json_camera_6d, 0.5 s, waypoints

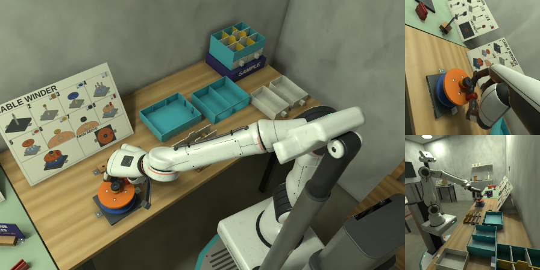R -251 148 1214, -5 36 93, -95 -31 6, 2, tips 21 49 153, 37 80 156, 9 64 89, -14 61 79, -31 60 72. Base. Camera 1913, 7 -64 -77
{"arm": {"position": [-0.251, 0.148, 1.214], "rotation": [-0.308, 0.881, -0.359, -0.950, -0.307, 0.063], "gripper": 0.002, "thumb": [0.021, 0.049, 0.153], "index": [0.037, 0.080, 0.156], "middle": [0.009, 0.064, 0.089], "ring": [-0.014, 0.061, 0.079], "little": [-0.031, 0.060, 0.072]}, "base": [0.000, 0.000, 0.000]}

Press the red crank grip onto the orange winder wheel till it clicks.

{"arm": {"position": [-0.251, 0.150, 1.215], "rotation": [-0.310, 0.880, -0.361, -0.949, -0.308, 0.062], "gripper": 0.000, "thumb": [0.026, 0.066, 0.146], "index": [0.029, 0.064, 0.147], "middle": [0.009, 0.064, 0.088], "ring": [-0.014, 0.061, 0.079], "little": [-0.031, 0.060, 0.072]}, "base": [0.000, 0.000, 0.001]}
